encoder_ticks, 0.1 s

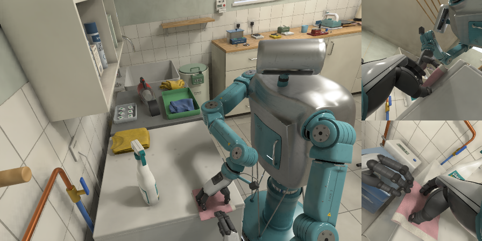R joints 94 -23 -91 72 45 -96 98, 473 190 866, 1 0 -100, 100 -9 1, 68, tips 14 3 125, 21 86 126, 4 88 125. L joints 36 30 -12 50 152 -105 -101, 476 246 854, 5 -99 -11, 1 11 -99, 36, tips 15 -21 124, 21 -71 126, 4 -72 125. Torso joints 207. Base. Camera 652 665 1555, -16 -83 -53, -96 25 -10
3122,1784,1014,2862,2560,956,3161,68,14,3,125,21,86,126,4,88,125,2462,2393,1906,2618,3778,848,894,36,15,-21,124,21,-71,126,4,-72,125,207,0,0,2048

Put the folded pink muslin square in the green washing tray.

3120,1781,1010,2860,2556,957,3165,67,15,5,125,21,86,126,4,87,125,2440,2369,1933,2656,3761,869,906,34,15,-22,124,21,-72,126,4,-72,125,206,0,0,2048
